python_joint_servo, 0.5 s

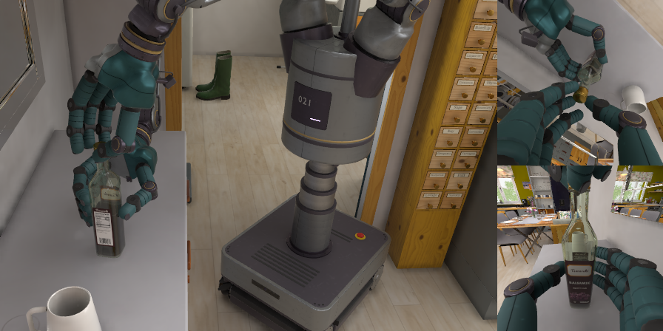R joints 22 76 17 81 122 40 -97, 999 -28 968, 80 56 -21, 57 -82 -1, 56, tips 0 -43 231, 37 41 234, 0 41 234, -37 41 234. L joints -11 69 -7 38 5 58 -95, 1016 -24 1142, 26 -33 -91, 19 94 -29, 18, tips 0 24 230, 37 -15 234, 0 -22 234, -37 -4 231. Torso joints 228. Camera 1552 772 1649, -70 -51 -51, -62 78 7
right.servo_j([0.391, 1.329, 0.295, 1.410, 2.134, 0.705, -1.689])
right.gripper.move(0.056)
right.move_thumb(0.000, -0.043, 0.231)
right.move_index(0.037, 0.041, 0.234)
right.move_middle(0.000, 0.041, 0.234)
right.move_ring(-0.037, 0.041, 0.234)
left.servo_j([-0.186, 1.197, -0.126, 0.666, 0.088, 1.015, -1.649])
left.gripper.move(0.018)
left.move_thumb(0.000, 0.024, 0.230)
left.move_index(0.037, -0.015, 0.234)
left.move_middle(0.000, -0.022, 0.234)
left.move_ring(-0.037, -0.004, 0.231)
torso.move(0.228)

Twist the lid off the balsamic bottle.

right.servo_j([0.391, 1.329, 0.294, 1.409, 2.130, 0.703, -1.686])
right.gripper.move(0.041)
right.move_thumb(0.000, -0.023, 0.226)
right.move_index(0.037, 0.031, 0.232)
right.move_middle(0.000, 0.031, 0.232)
right.move_ring(-0.037, 0.030, 0.232)
left.servo_j([-0.327, 1.112, -0.302, 0.904, 0.072, 0.794, -1.184])
left.gripper.move(0.004)
left.move_thumb(0.000, 0.009, 0.224)
left.move_index(0.037, -0.002, 0.229)
left.move_middle(0.000, -0.012, 0.231)
left.move_ring(-0.037, -0.002, 0.230)
